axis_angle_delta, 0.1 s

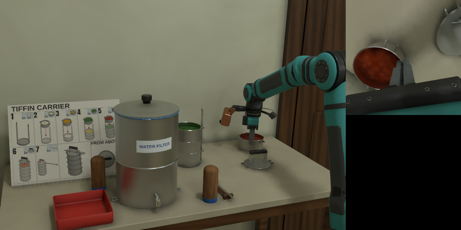R 765 24 51, 0 0 -100, -91 42 0, 4. Base. Camera -800 772 679, 93 -23 -29, -24 -97 2

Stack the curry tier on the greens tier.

position: 0.0 0.1 1.3; rotation: -0.08 0.06 0.99 0.3; gripper: 0.0
base: 0.0 0.0 0.0
